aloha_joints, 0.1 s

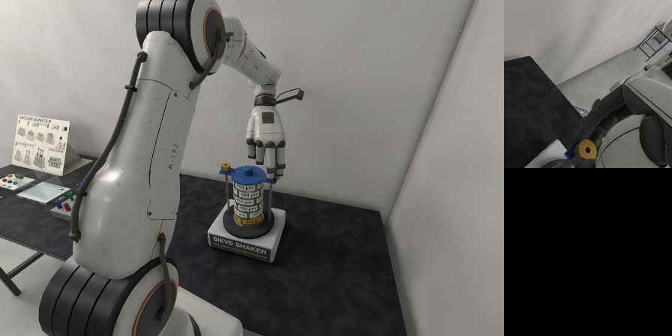R joints -7 31 80 -61 131 113, 565 -4 306, 0 -1 -100, -88 -47 0, 21, tips 22 45 176, 34 85 177, 9 90 177, -14 60 80, -31 59 72. Torso joints 583. Base. Camera -13 -227 671, 77 39 -50, 45 -89 0
[-0.130, 0.543, 1.388, -1.060, 2.287, 1.970, 0.15, 0.022, 0.045, 0.176, 0.034, 0.085, 0.177, 0.009, 0.090, 0.177, -0.014, 0.060, 0.080, -0.031, 0.059, 0.072, 0.583, 0.000, 0.000, 0.000]

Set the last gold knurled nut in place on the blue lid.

[-0.032, 0.600, 1.300, -0.917, 2.425, 2.218, 0.04, 0.021, 0.070, 0.168, 0.033, 0.080, 0.175, 0.008, 0.075, 0.171, -0.015, 0.061, 0.080, -0.030, 0.059, 0.073, 0.583, 0.000, 0.000, 0.000]
